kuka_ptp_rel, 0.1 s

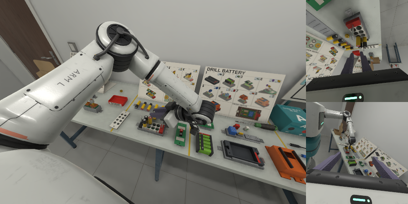R joints -19 51 65 113 -44 94 -60, 309 -356 339, 44 87 -21, 89 -38 26, 128. L joints 110 2 -128 94 -92 103 -15, 479 200 134, 23 77 -59, -97 19 -13, 25. Torso joints 387. Base. Head 27 40. Camera 146 39 516, 68 35 -64, 46 -89 0

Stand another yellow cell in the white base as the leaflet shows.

L: PTP_REL {A1 0.84, A2 1.69, A3 0.17, A4 2.17, A5 -2.31, A6 -1.88, A7 7.05}
L: GRIP(27.8)
